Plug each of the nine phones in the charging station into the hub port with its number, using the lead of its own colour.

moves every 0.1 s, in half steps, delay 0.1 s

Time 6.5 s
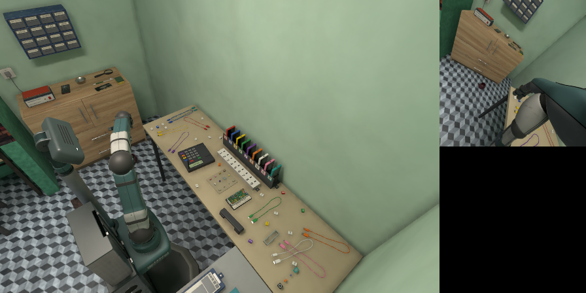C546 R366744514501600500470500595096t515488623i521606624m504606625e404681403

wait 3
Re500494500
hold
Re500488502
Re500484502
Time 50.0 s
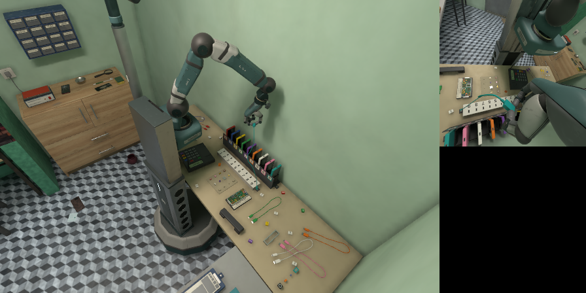C546 R552704491535593486409537517002t519535605i518560608m506545563e485599495

R500500500500500502500
hold
Ri504483488
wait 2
R484518520500494502500
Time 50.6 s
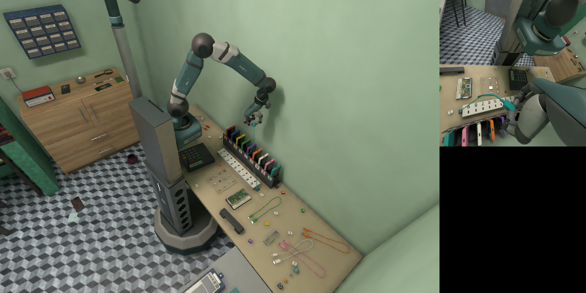C546 R552704491534593486408536517003t519535606i518560608m506545563e485599495

R466538538500488504500
R453552551499484506500
R450556556499482506500
R450558556499480506500
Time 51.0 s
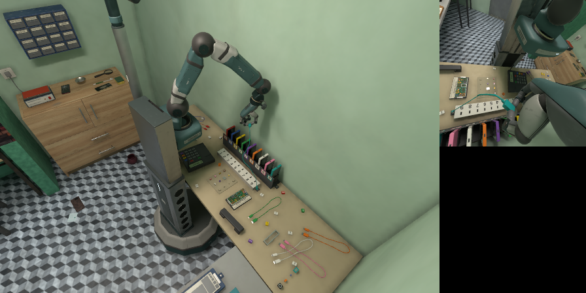C546 R544713500532594489406533508003t519535606i518560608m506545563e485600499

R449558554499478508500
R449558552499478508500
R449558552499478506500
R451560551499476506500
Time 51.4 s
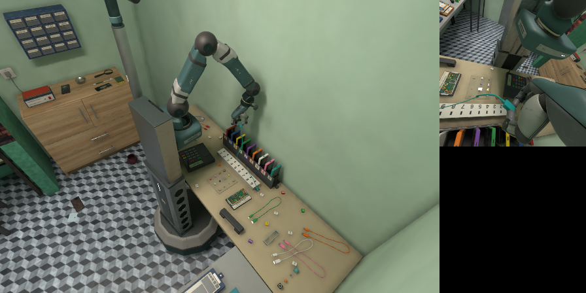C546 R534725512529595492404529494003t519535606i518560608m506545563e488602505

R451562549499476506500
R453564549499476506500
R455566547498476504500
R458568545498476504500
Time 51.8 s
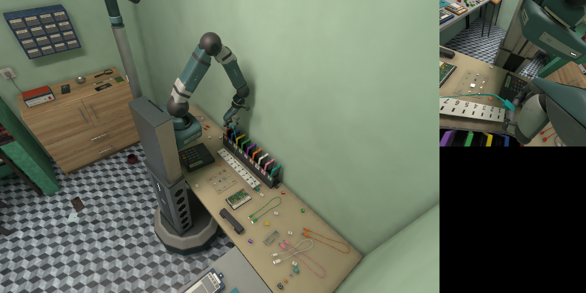C546 R523738524526596495406524477003t519535606i518560608m506545563e493607516

R460570542498478504500
R460572542498478502500
R462574542498478502500
R464576540498478502500
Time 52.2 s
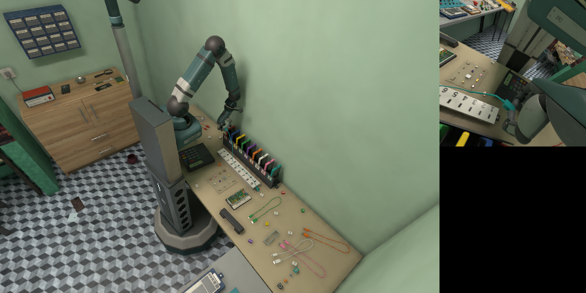C546 R513754535524597497411521460003t519535606i518560608m506545563e497616530

R464576538500478502500
R468572538500480500500t500514494i504482487
R469570533498484500500
R473568529498486500500
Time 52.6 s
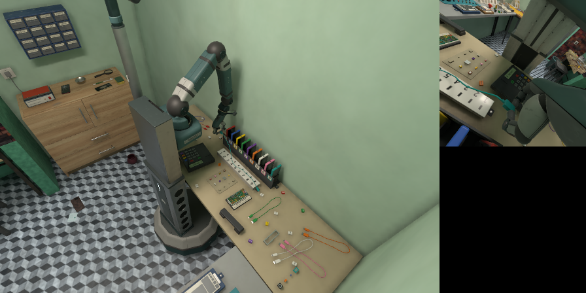C546 R505771545524597500418520446003t518535606i518560608m506545563e498629546

R477566527500486500500
R480564524500488500500
R482560520498490500500
R484560520498492500500
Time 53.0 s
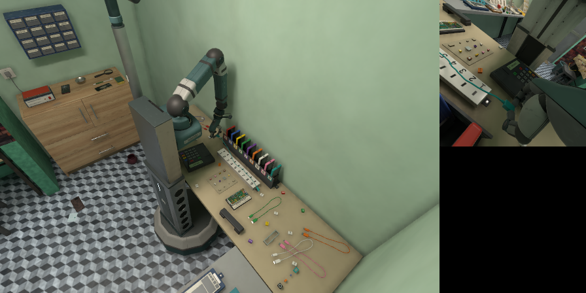C546 R499786551523597500424518438003t518535606i519560608m506545563e496643557

R484558518500494498500
R486556516500494498500
R487552513500494500500
R491544511500496500500
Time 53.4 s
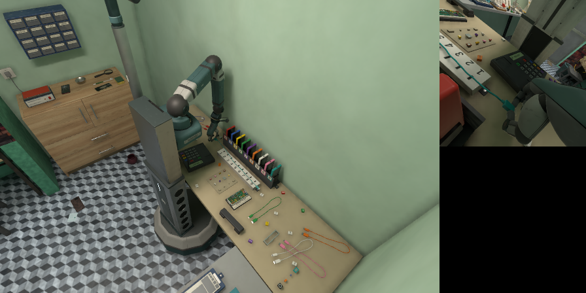C546 R495799555524597500427518434003t518535606i519560608m506545563e493656564

R497536506500498500500
R498532504
R498528504
R498516504
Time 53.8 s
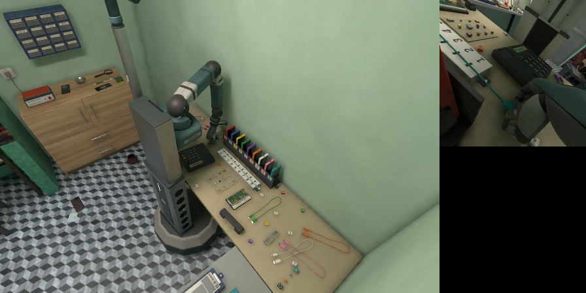C546 R494808557523597500429517432003t519535606i519560607m506545563e492666567

hold
hold
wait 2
R500500500
hold
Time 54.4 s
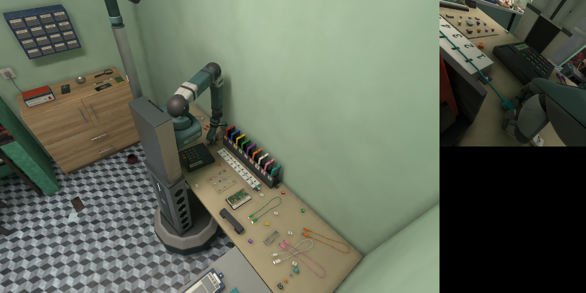C546 R494810557523597500429517432003t519535606i519560607m506545563e492667567

hold
hold
R497500506t499511495i503487491
R497500508t500504498i501495497
R499500506500498500500t500499500i500501500
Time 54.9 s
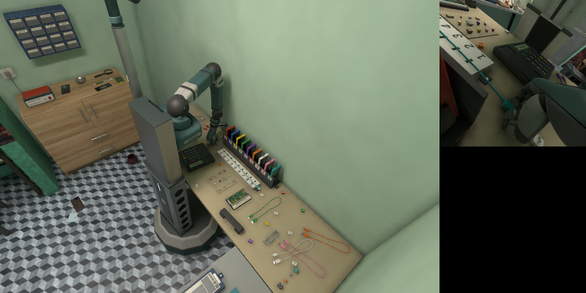C546 R494810557523597500429517432003t520534606i518560607m506545563e492667567

Rt499497500i500503500
Rt499495500i500505500
Rt498493500i499509500m500499505
Rt498494500i498509501m500498507
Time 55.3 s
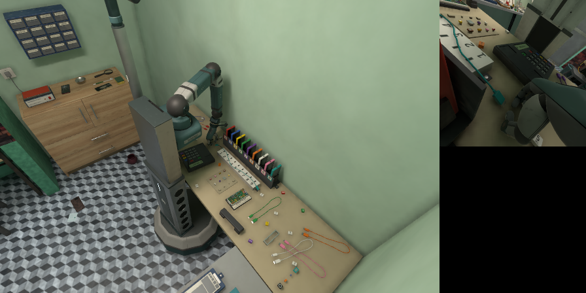C546 R494810557523597501430517431007t519532606i518562607m506545563e492667567

Ri498508501m500498507
Rm500500506
Ri499504501m500500505
R498498498i500502501
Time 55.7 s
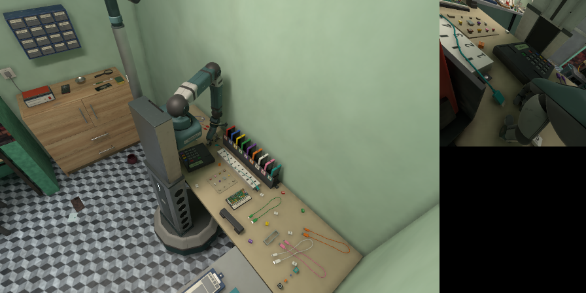C546 R494809557523597501429517431016t518526606i517570607m506543571e492667567

R496482496t500503499i500498500m500500501
R493464495502504496500t500507498i501492498m500500498
R493452487503514490500t501511496i502488495m500500497
R490450479502526484500t500497501i500500501m500500501
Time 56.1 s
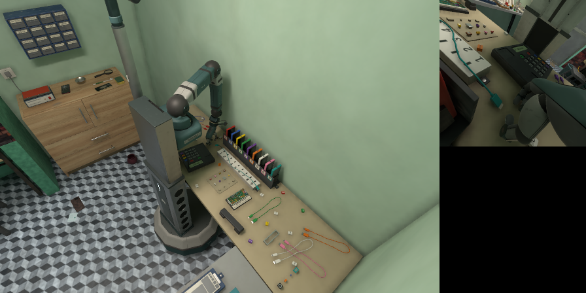C546 R493804556526597501428520433010t517530605i517566606m506543572e491659566

R489456475505540475500t499495502i499503502
R491462473507552471500t499493503
R493468473509558471500
R496474476509560473500
